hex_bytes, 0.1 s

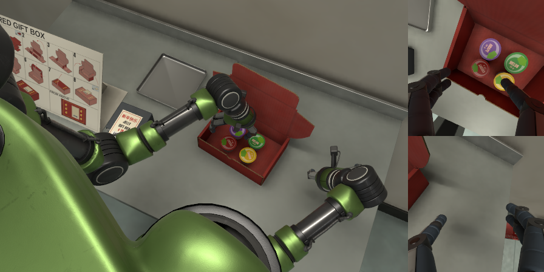R 354 1011 396, 34 81 49, 94 -33 -10, 108, tips 0 -63 146, 12 61 147, -12 62 147. L 60 1026 538, -18 98 12, 95 20 -24, 90, tips 0 54 146, 12 -53 147, -12 -53 147. Base. Camera 1147, -2 89 45, 100 2 0

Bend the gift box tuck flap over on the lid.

8D28057F381C85C71F4D28008317FF8007CF7FF8007CF7FF81F8027C38618B08B900080082D8018007D38038007D3803800800800
